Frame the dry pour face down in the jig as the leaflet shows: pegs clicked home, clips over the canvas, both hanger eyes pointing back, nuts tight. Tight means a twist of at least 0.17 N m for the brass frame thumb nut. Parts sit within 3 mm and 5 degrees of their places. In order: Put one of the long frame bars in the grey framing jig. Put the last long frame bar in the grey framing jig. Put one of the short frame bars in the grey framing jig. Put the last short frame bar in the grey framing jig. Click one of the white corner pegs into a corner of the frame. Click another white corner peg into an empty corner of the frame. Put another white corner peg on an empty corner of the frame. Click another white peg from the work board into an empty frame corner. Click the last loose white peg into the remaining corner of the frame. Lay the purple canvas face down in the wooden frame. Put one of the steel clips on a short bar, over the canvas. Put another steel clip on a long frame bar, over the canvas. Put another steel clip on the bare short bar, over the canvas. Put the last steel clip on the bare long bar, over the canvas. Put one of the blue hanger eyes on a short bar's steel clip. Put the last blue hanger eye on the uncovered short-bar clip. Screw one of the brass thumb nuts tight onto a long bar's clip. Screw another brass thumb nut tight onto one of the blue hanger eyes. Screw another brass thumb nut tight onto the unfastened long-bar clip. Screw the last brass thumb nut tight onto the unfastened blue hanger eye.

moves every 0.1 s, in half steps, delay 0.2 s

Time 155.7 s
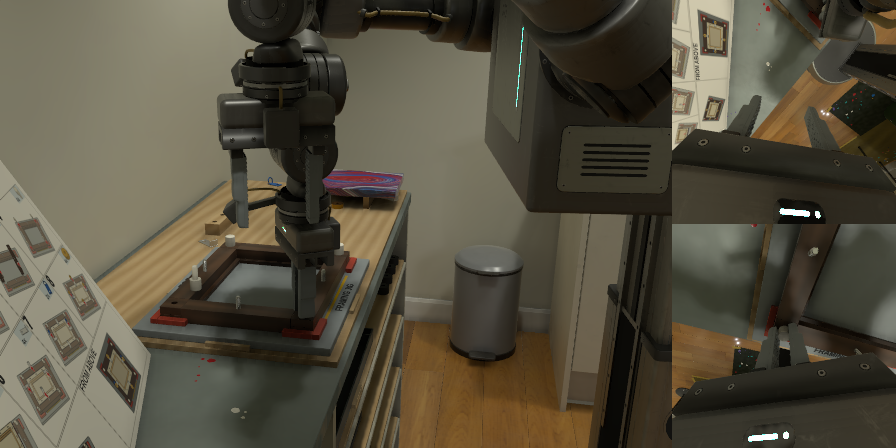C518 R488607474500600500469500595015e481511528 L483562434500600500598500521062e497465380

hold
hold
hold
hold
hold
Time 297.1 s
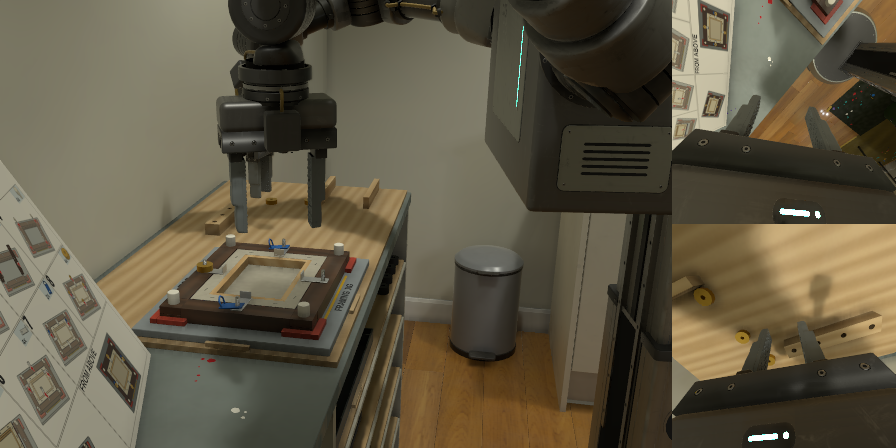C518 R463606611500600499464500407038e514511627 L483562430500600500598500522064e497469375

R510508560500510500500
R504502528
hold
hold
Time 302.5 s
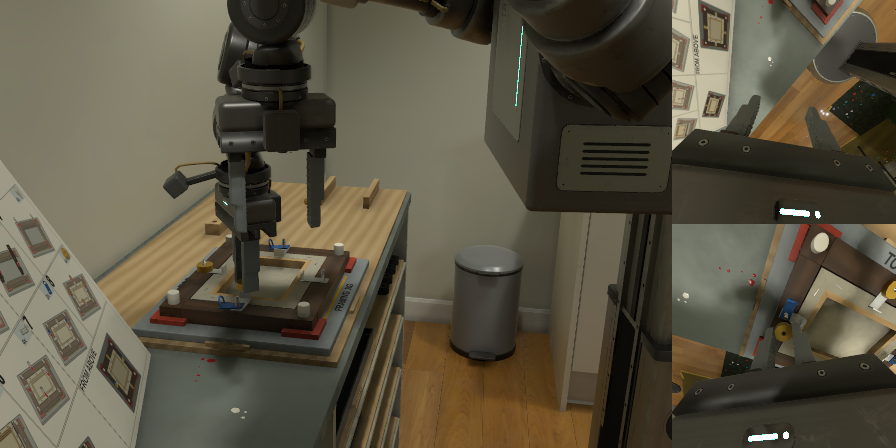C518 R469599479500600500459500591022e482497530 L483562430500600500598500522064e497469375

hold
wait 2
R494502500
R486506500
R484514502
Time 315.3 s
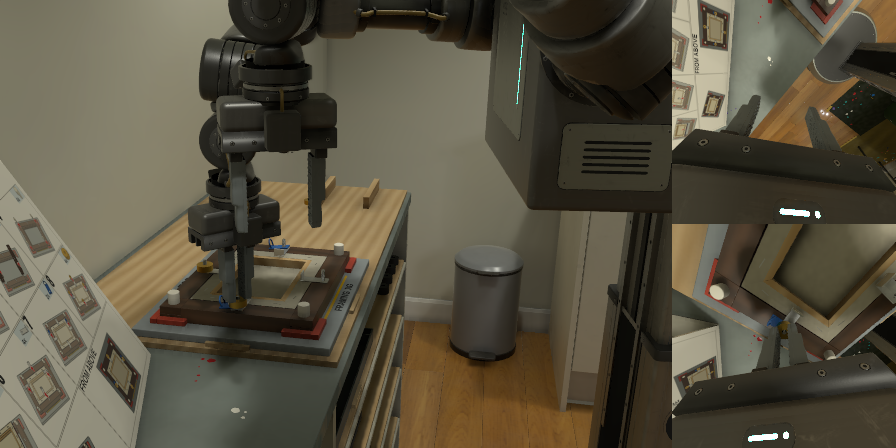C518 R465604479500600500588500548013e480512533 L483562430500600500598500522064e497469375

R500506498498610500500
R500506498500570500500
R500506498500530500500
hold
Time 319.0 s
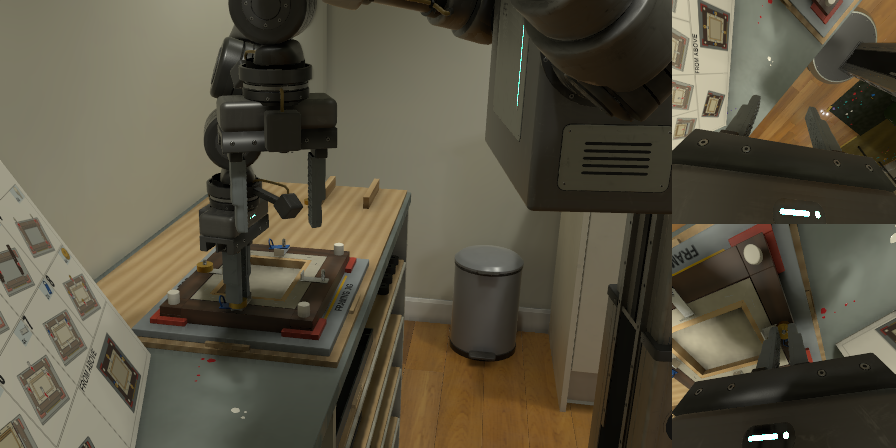C518 R466604479499600500456500410013e482501528 L483562430500600500598500522064e497469375

R500506500500618500500
R500506502500618500500
R500506500500618500500e496528508
R500506500500616500500
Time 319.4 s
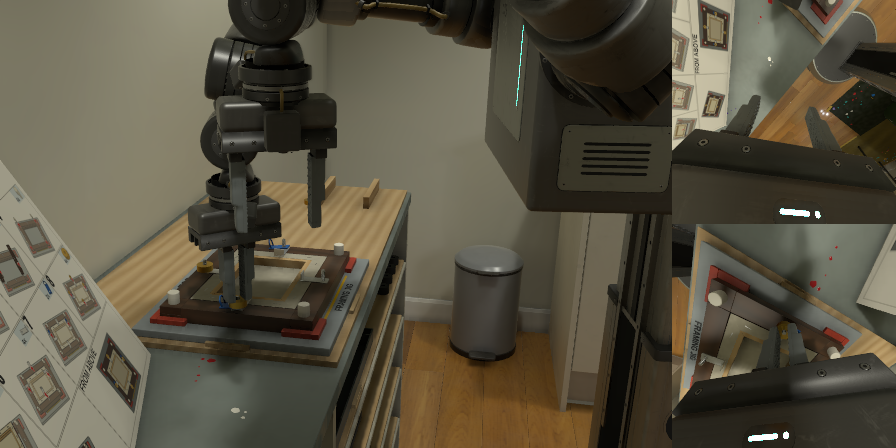C518 R466604479500600500408500460012e481506531 L483562430500600500598500522064e497469375

R500506500500616500500
R500506500500616500500e498514504
R500506500500618500500e500504500
R500506500500616500500e500502500
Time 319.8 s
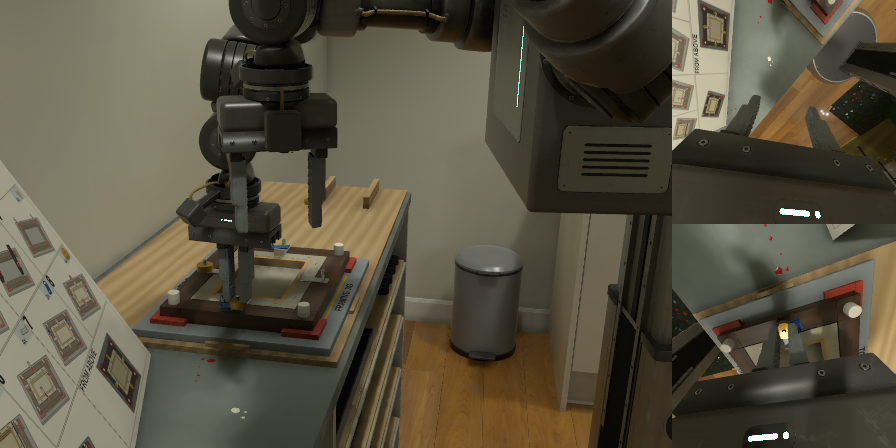C518 R466604479500600500408500539013e480512533 L483562430500600500598500522064e497469375

R500506500500616500500e498502504
R500506500500616500500e498504502
R500506500500618500500e500498498
R500506500500618500500
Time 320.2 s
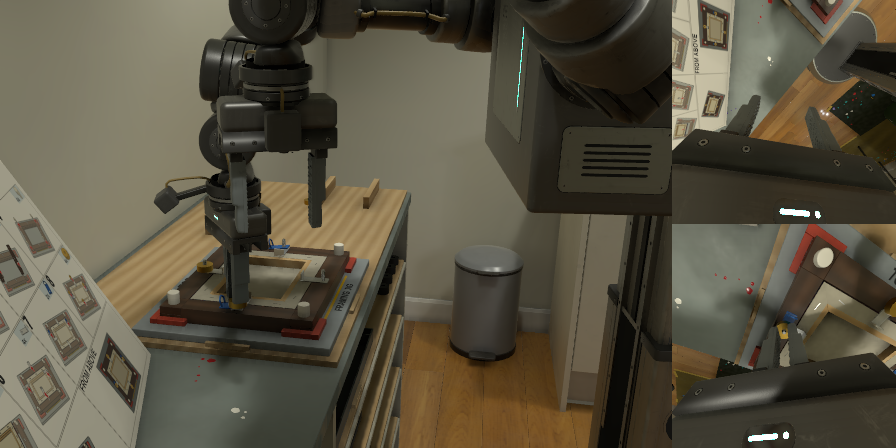C518 R466604479500600500474500597013e480512533 L483562430500600500598500522064e497469375

R500506500500618500500e500506500
R500506500500616500500e498504504
R502506500500616500500e500500500
R502506500500618500500e500506500
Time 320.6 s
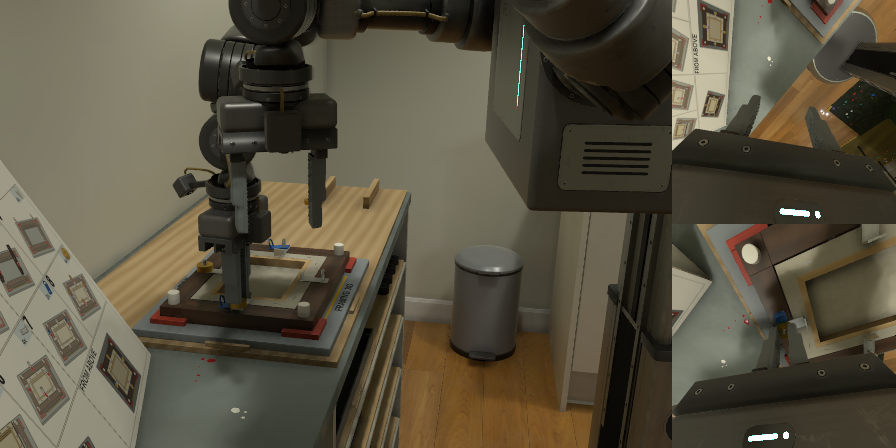C518 R466604479500600500544500590013e480512533 L483562430500600500598500522064e497469375

R502506500500616500500e498504502
R500506500500616500500e498502502
R500506500500618500500e498504502
R502504500500610500500e500500500
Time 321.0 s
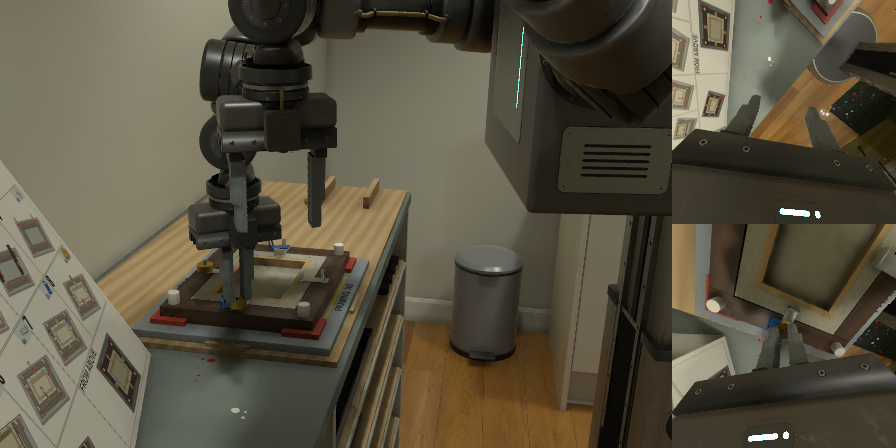C518 R466604479500600500595500531012e480512533 L483562430500600500598500522064e497469375

R500504500500572500500
Re500496498
hold
R500504500500502500500
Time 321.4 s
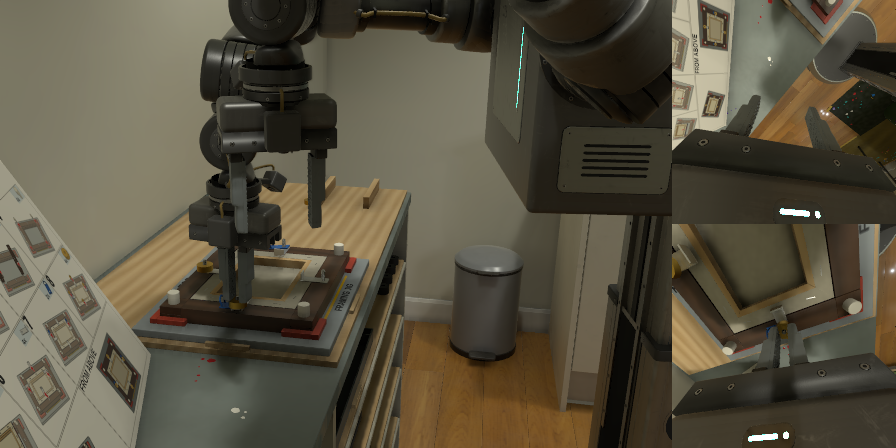C518 R466604479500600500593500462013e480512533 L483562430500600500598500522064e498469375

hold
hold
R500500500
R500494500500494500500
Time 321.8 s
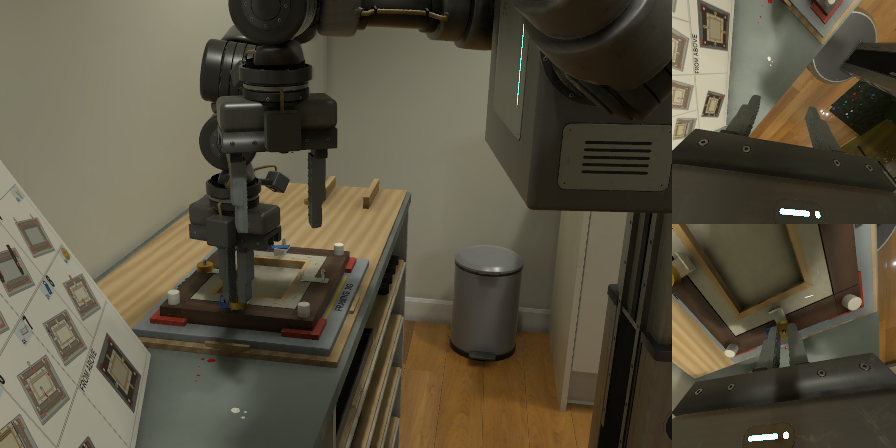C518 R466604479500600500592500460013e480511533 L483562430500600500598500522064e497469375

R500492500500464500500
R502494500500428500500
R502496500500402500500e504472494
R500498500500392500500
R500498500500388500500e508464486
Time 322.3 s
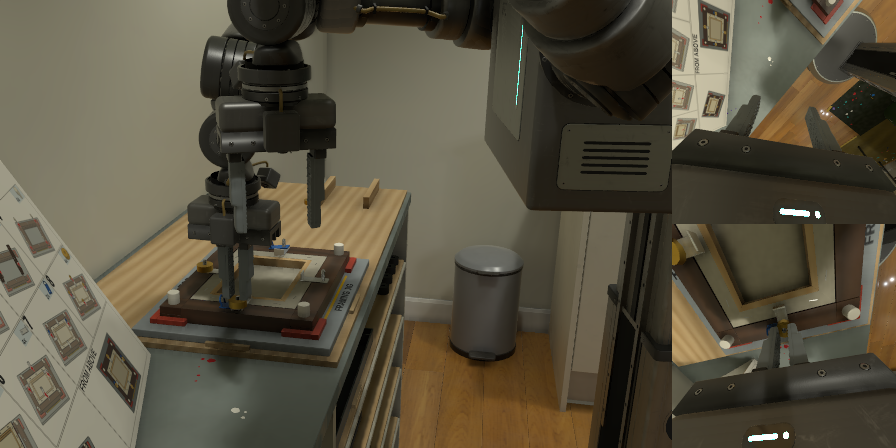C518 R466603479500600500599500484013e480509532 L483562430500600500598500522064e497469375

R500500500500386500500
R500500500500388500500e506478490
R500500500500388500500e502490498
R500500500500388500500e500498500
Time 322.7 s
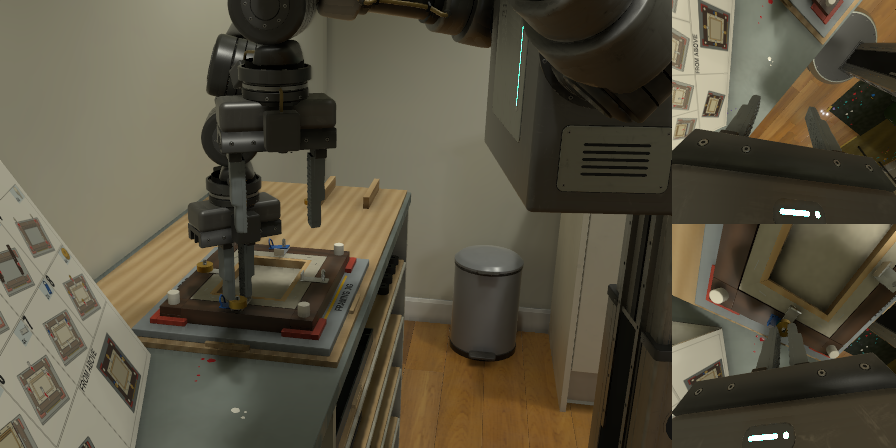C518 R466603479500600500581500558013e482502530 L483562430500600500598500522064e497469375

R500500502500386500500e500498500
R500500500500388500500e500500502
R500500500500390500500e498506504
R500500500500388500500e500500500
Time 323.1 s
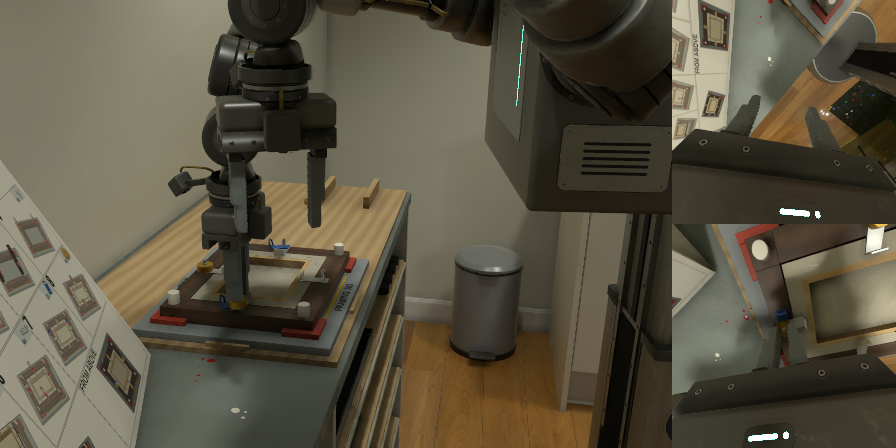C518 R466603479500600500505500600013e482501529 L483562430500600500598500522064e497469375

R500500500500388500500e500500500
R500500500500386500500e500500502
R500500500500388500500e500498500
R500500502500388500500e500498500
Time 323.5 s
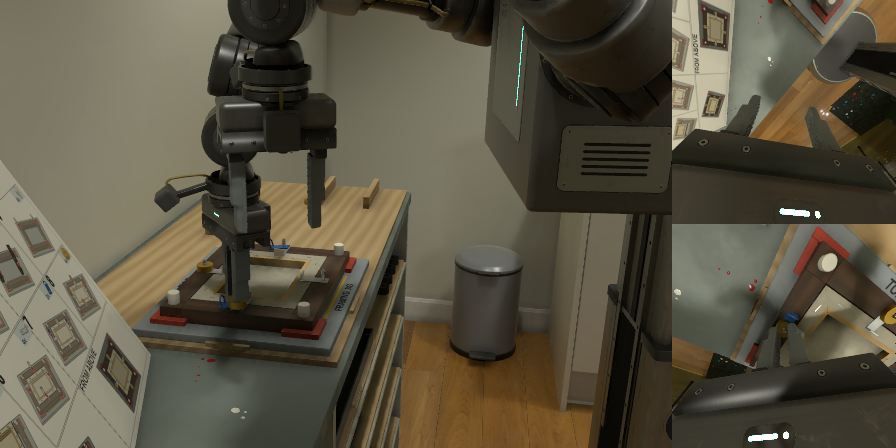C518 R466603479500600500440500580013e482501529 L483562430500600500598500522064e497469375

R502500500500388500500e500498500
R502500500500388500500e500500500
R500498500500388500500e500500502
R500500500500388500500e500500502
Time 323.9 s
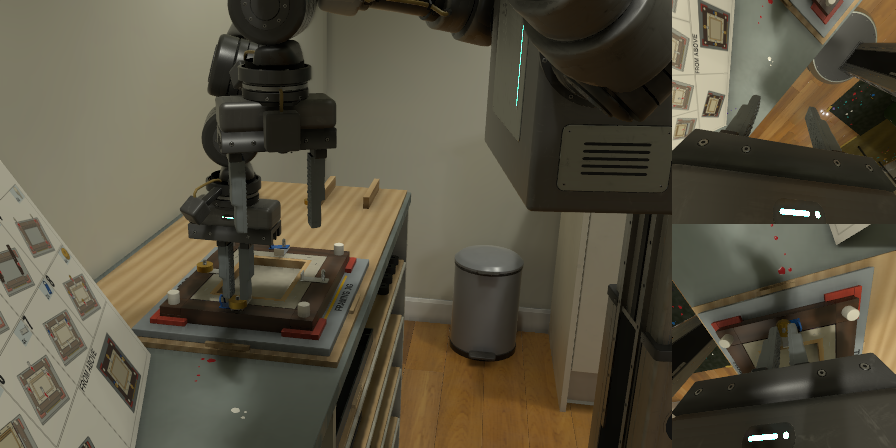C518 R466603479500600500400500503013e482501529 L483562430500600500598500522064e497469375

R500500500500388500500e500500500
R500500502500386500500
R500500500500392500500
R500506500500416500500
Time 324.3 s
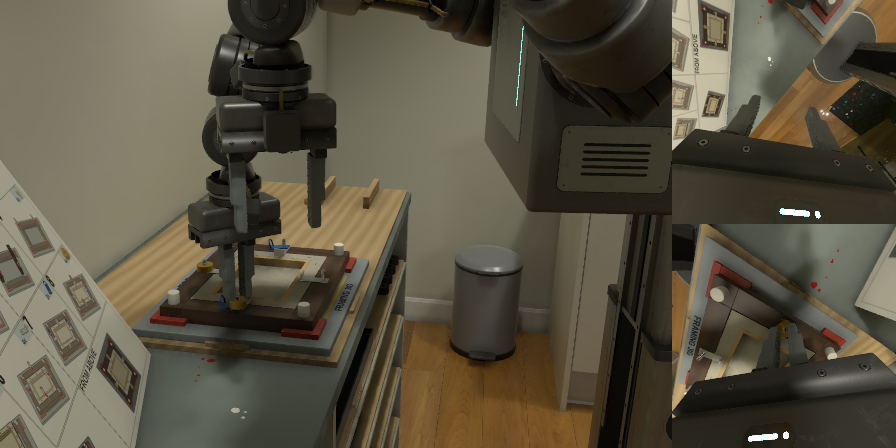C518 R466603479500600500422500438013e482501529 L483562430500600500598500522064e497469375

R502512500500454500500
R500510500500520500500
R500506500500578500500
R500506500500608500500
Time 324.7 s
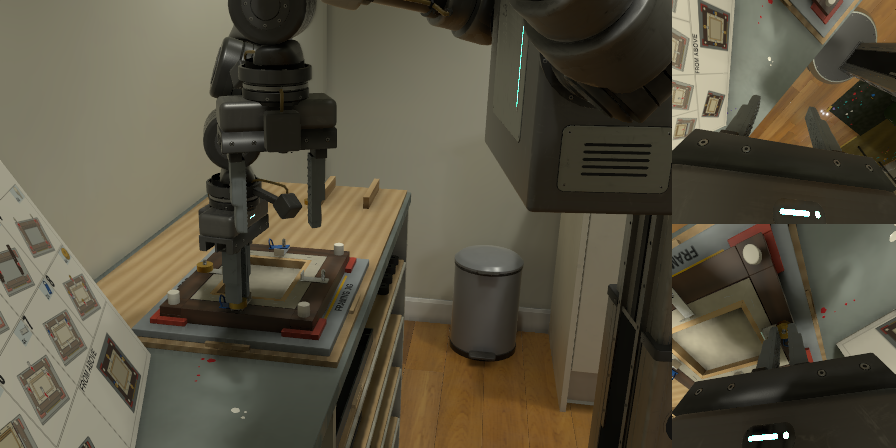C518 R466604479500600500469500405013e483498527 L483562430500600500598500522064e497469375

R500506500500616500500
R500506498500618500500
R500506498498616500500
R500506500498618500500
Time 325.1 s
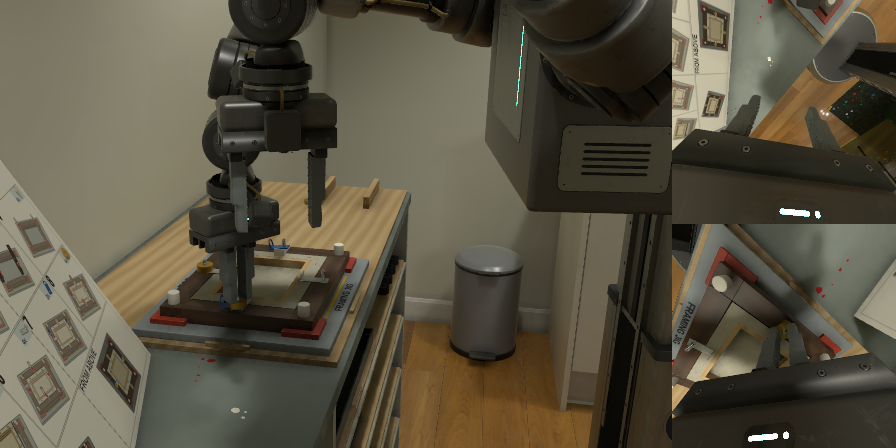C518 R466604479500600500418500442013e482503529 L483562430500600500598500522064e497469375

R500506500500618500500
R500506500500616500500e496528508
R500506500500618500500
R500506500500618500500e498512504
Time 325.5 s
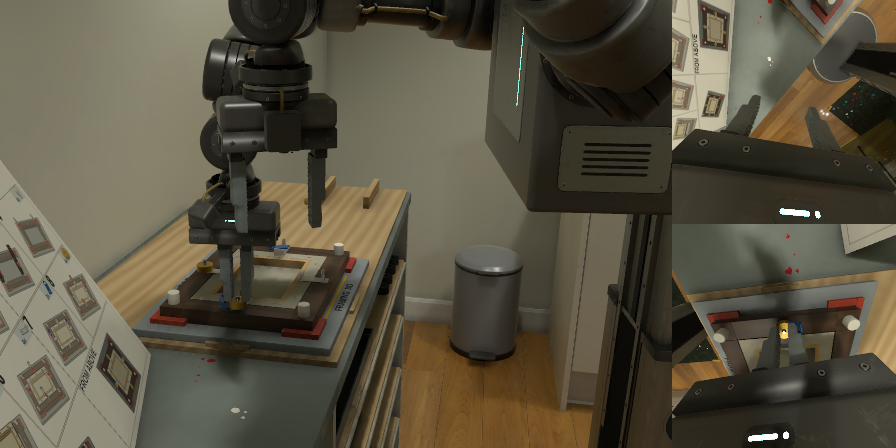C518 R466604479500600500402500519013e480509532 L483562430500600500598500522064e497469375

R500506500500616500500e500508500
R500506500500616500500e500504500
R500506500500616500500e498502502
R500506500500618500500e498502502
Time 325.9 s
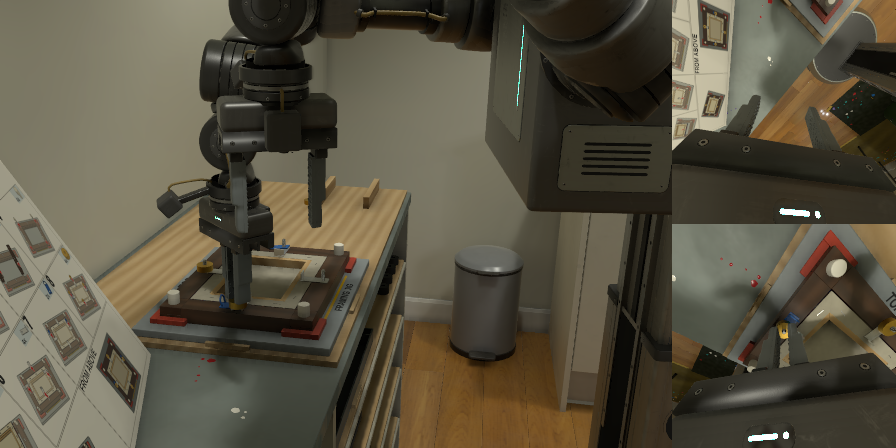C518 R466604479500600500455500589013e480512533 L483562430500600500598500522064e497469375

R500506500500618500500e500498498
R500504500500618500500
R500504500500616500500e500504500
R500504500500618500500e500506500
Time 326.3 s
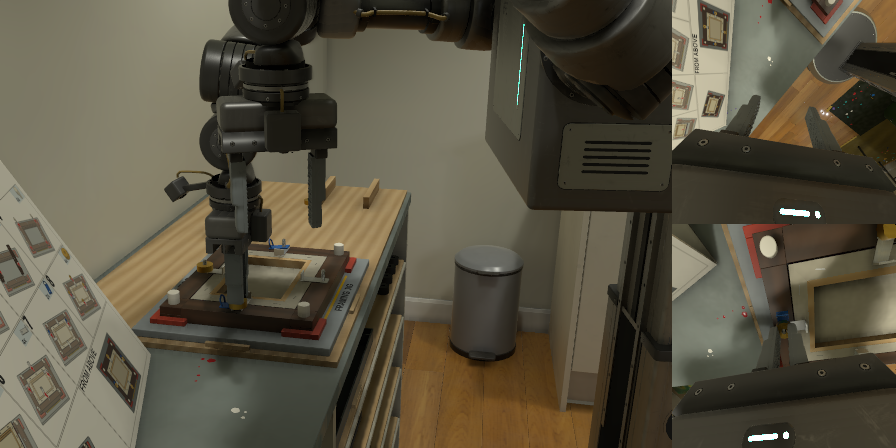C518 R466604479500600500525500597013e480512533 L483562430500600500598500522064e497469375

R500504500500618500500e500500500
R500504500500616500500e500496498
R500504500500614500500e498502502
R500504500500616500500e500506500
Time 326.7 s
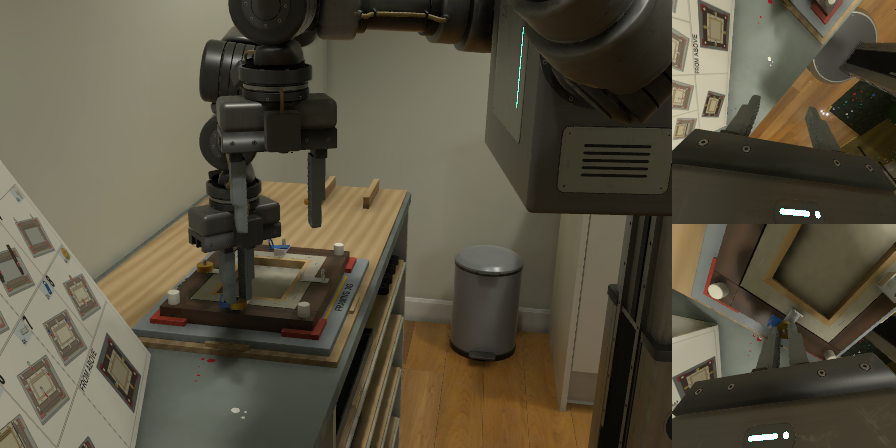C518 R466604479500600500592500539013e480512533 L483562430500600500598500522064e497469375

R500504500500608500500e500508500
R500504500500570500500
R498504500500530500500
hold
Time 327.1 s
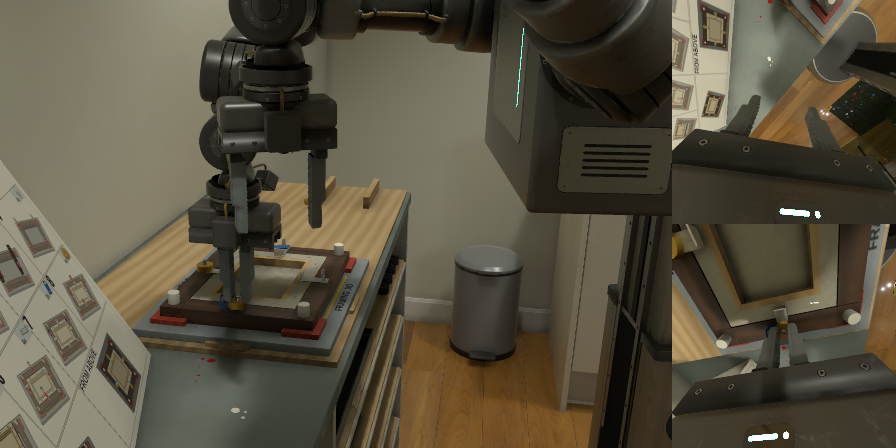C518 R466604479500600500596500472013e480512533 L483562430500600500598500522064e497469375

hold
R498496500500500500518
R498490500500492500500
R500488500500458500500
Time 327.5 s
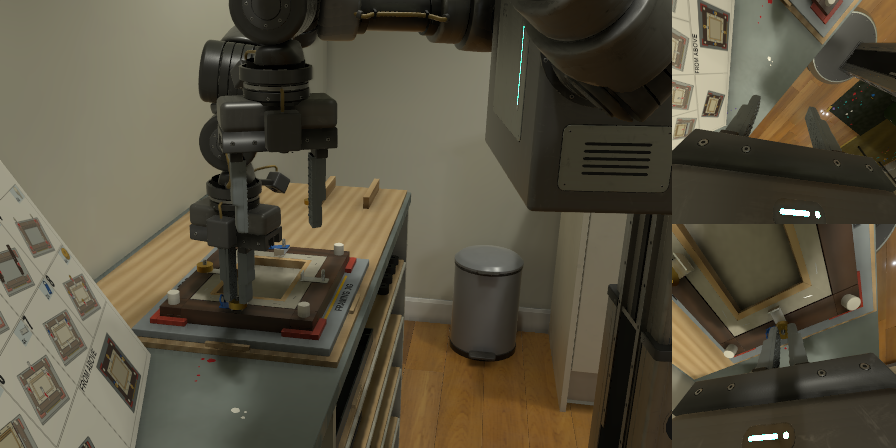C518 R466604479500600500591500459012e480513533 L483562430500600500598500522064e497469375

R500492500500420500500e502468498
R496494502498396502500e504466494
R500500500500386500500
R500500500500386500500
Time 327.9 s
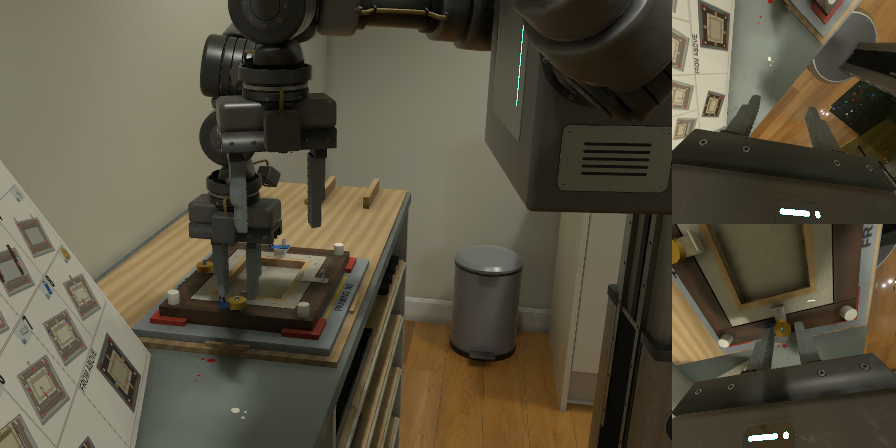C518 R466603479500600500599500486030e480509533 L483562430500600500598500522064e497469375

R500498500500388500500e508466486
R502500502500388500500
R502500502500386500500e504484494
R500498500500386500500
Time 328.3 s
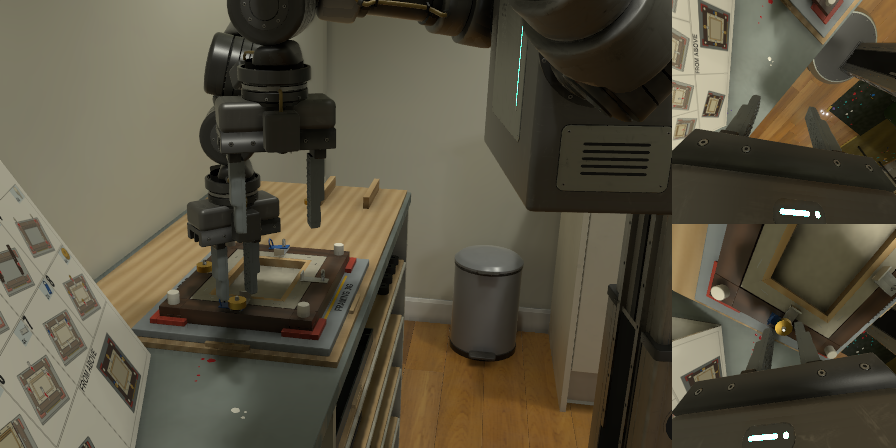C518 R466603479500600500579500561030e481503531 L483562430500600500598500522064e497469375

R498500500500386500500e500498500
R498500500500386500500e500500500
R500502500500394500500e500500500
R500512500500430500500
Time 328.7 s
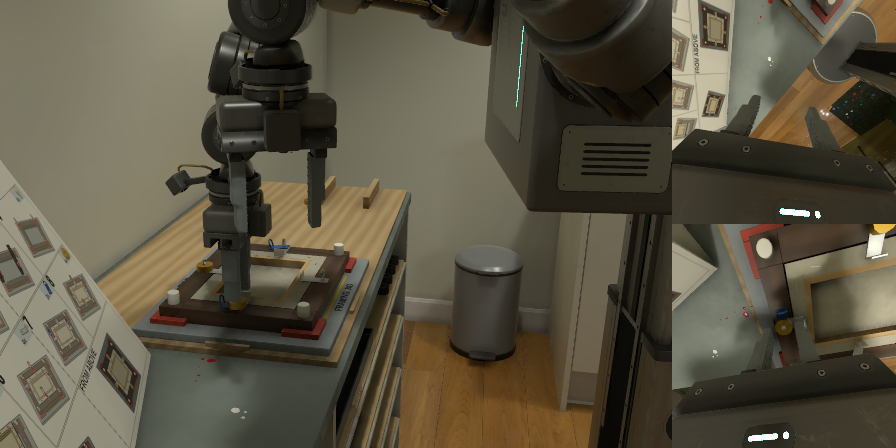C518 R466602479500600500510500600030e482500529 L483562430500600500598500522064e497469375

R502522500500470500487e496522502
R502518500
hold
hold
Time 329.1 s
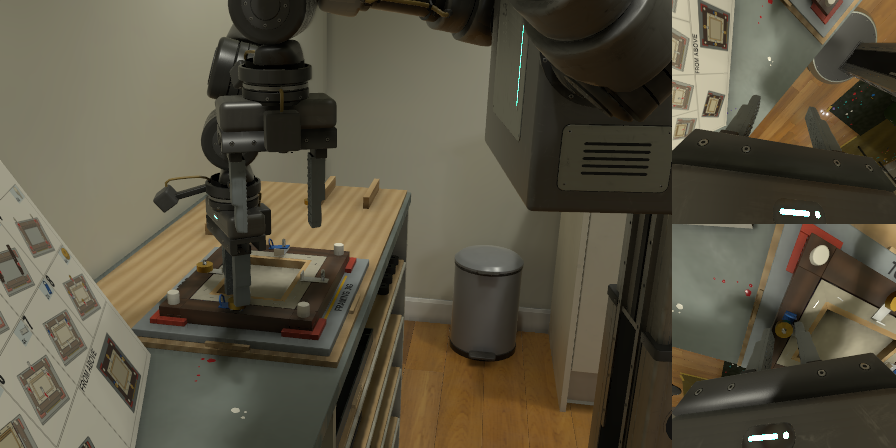C518 R466605479500600500459500591030e482502528 L483562430500600500598500522064e497469375

hold
hold
R500502500498506500493
R500502500498532500504
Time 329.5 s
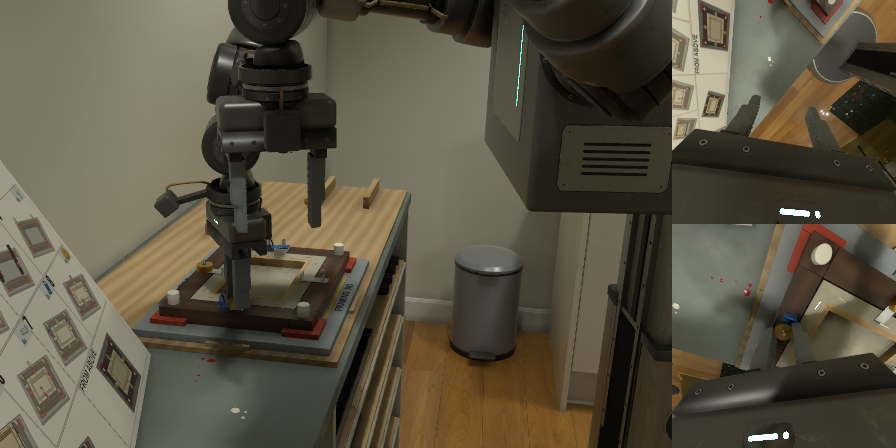C518 R466606479500600500459500591023e482503529 L483562430500600500598500522064e497469375

R500502500500562500500
R500500500500580500500
R500500500500584500500
R500500500500584500500
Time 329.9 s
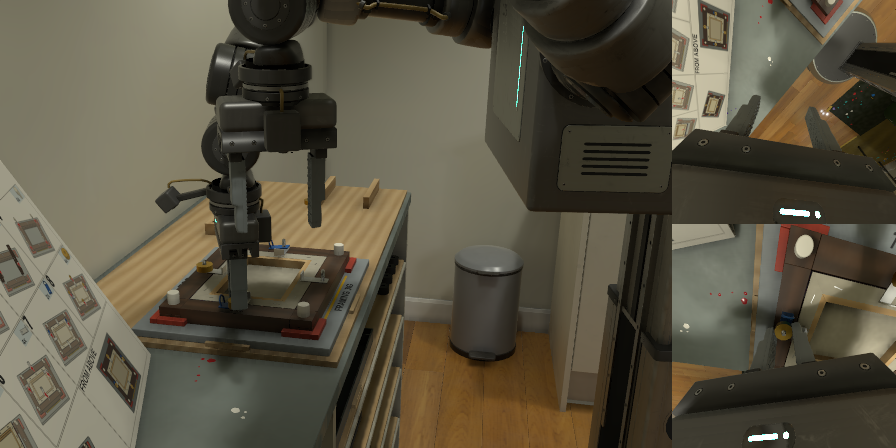C518 R466606479500600500493500600024e481506531 L483562430500600500598500522064e497469375

R500500500500578500500
R500502500500550500500
hold
hold
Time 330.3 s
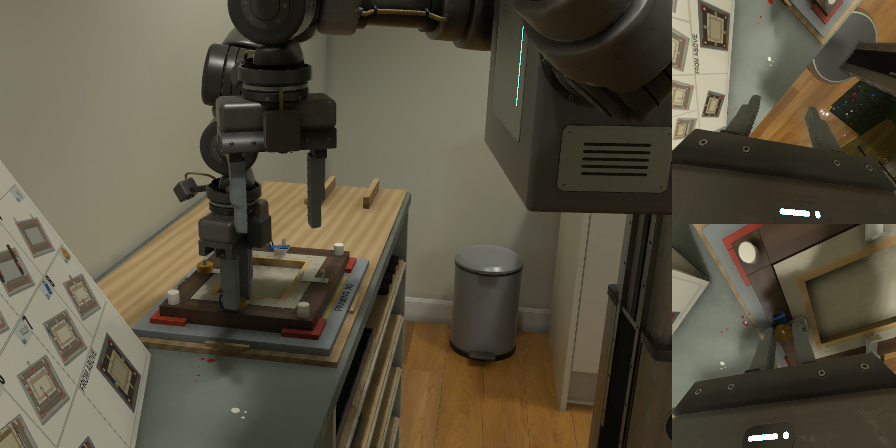C518 R466606479500600500542500591023e480511532 L483562430500600500598500522064e497469375

hold
R502502500500542500500
R502502500500578500500
R500500500500562500500
